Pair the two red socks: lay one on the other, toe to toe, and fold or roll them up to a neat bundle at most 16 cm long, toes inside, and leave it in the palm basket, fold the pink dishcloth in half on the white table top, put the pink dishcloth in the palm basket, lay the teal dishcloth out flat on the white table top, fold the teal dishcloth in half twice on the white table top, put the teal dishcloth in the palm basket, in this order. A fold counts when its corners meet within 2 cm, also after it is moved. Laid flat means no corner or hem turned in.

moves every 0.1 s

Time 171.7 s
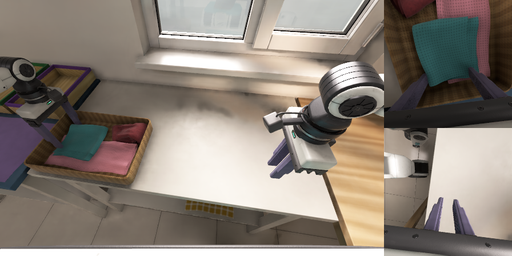C551 R555603297500600500510500599024e625530271 L381626342499600492486492401102e379547273 E500552

L502480507505500499471
L503485509510500498500
L503493510514500498470
L503498510516500498500
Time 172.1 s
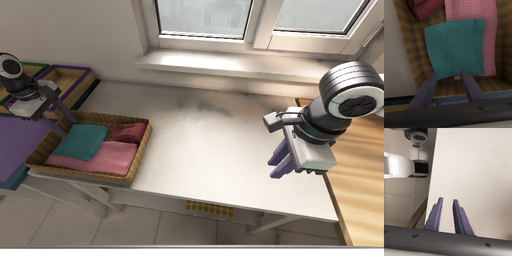C551 R555603297500600500510500599024e625530271 L382621346501600509486509401057e374545268 E500552

L503500510517500497485
L503500510517500497500
L503500510517500497485
L503500510517500497500
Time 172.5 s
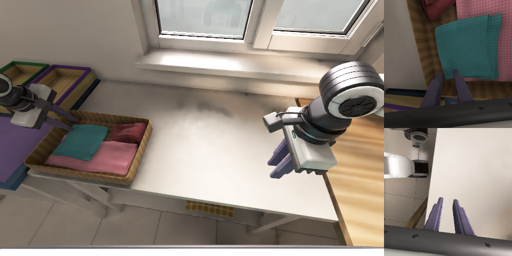C551 R555603297500600500510500599024e625530271 L384621351504594534487534407027e369545256 E500552

L503499510517500497484
L503499510517500497500
L503500510517500498489
L503500510517500498500
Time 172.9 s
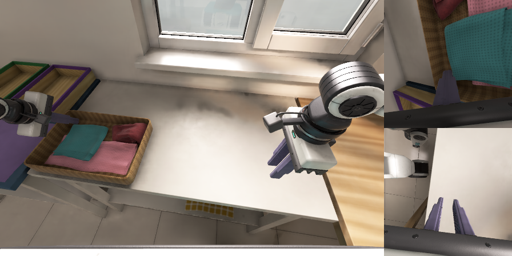C551 R555603297500600500510500599024e625530271 L385621355507582557489557419000e365544247 E500552

L503499509516500497500
L502499507512500498500
L502500505508500499500
L502500503504500499500
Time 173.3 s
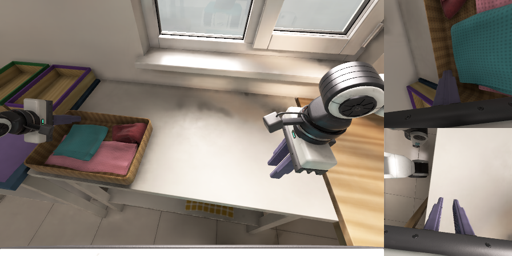C551 R555603297500600500510500599024e625530271 L386620358509571570490570429000e365544243 E500552

hold
hold
hold
L501506501
L503511503
